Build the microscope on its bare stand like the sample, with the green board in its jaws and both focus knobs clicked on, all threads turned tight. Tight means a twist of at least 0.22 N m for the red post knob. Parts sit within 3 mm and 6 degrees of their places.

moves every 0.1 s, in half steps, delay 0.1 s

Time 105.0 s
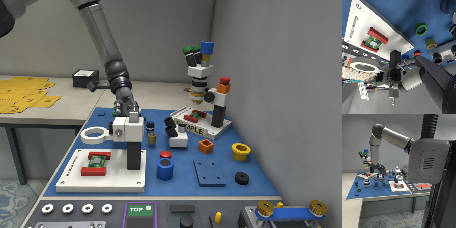C524 R473568388508500400550587504031t513517604i520560605m506561605r492536547e431478423

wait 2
R498498496t504532488i498483495m499484494
R497498490t507546475i497475490m499476489
R499498486t507548472i497473489m499475488
R499498486t507549471i496472488m498473487
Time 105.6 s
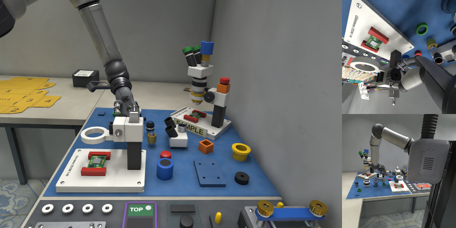C524 R473568387508500400550587504029t513518604i522559605m507561605r492536547e431478423

R499498484i494473489
R497500482t510547471m503476489
R499500480t512548470m503476488
R499500478
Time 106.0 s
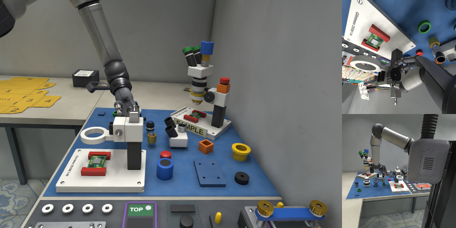C524 R474568385508500400550586504024t506520604i529554604m505559605r492536547e431478423

R498500472500500500500
R500498468t517548470i488477489
Ri487476488m503476488
Rt513547471i490479491
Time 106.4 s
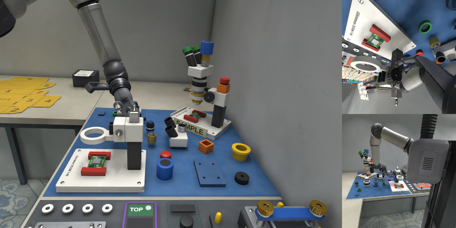C524 R473568385509501400550586505026t508520604i523558605m500558604r492536547e430477423

Ri493475490m504476489
hold
hold
Ri498472489m501475487
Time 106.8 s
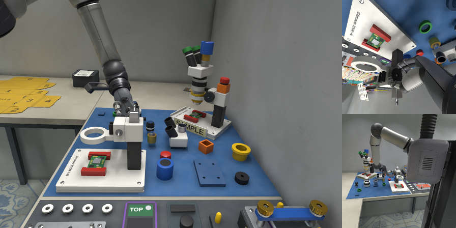C524 R473568384509501400550586505028t506519603i515560605m504559605r492536547e430478423

hold
R500498470
R500498466
R500498464
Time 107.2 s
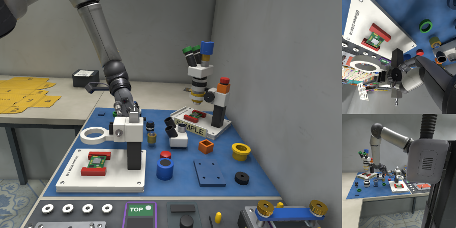C524 R474568384509501400550586506028t506519603i514560605m505558604r492536547e430478422

R500498462
hold
hold
hold
hold
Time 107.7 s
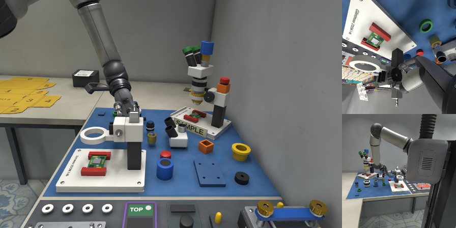C524 R474568384510501400550586506028t506518603i515559605m505558604r492536547e430477423

Rt510541482i502477492m499482493
R498498466t503515497i501493498m500493498
Rt500499500i499501500m500501500
Rt500498500i499503501m500503501
Rt501498500i499505501m500504501
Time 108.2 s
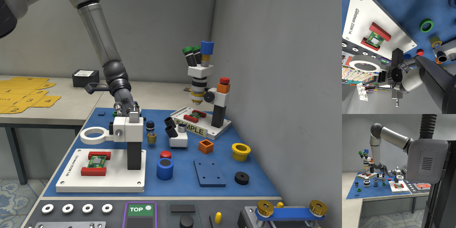C524 R474569383509502400550586506031t505515603i516558604m505558603r492536547e430478422

R498496470496502500500t501498499i499506501m500505500
Rt505493500i501513502m501510501r500499504
Rt507495501i503516502m501512502r500498505
R500496470t507498501i503518502m501512502r500498506
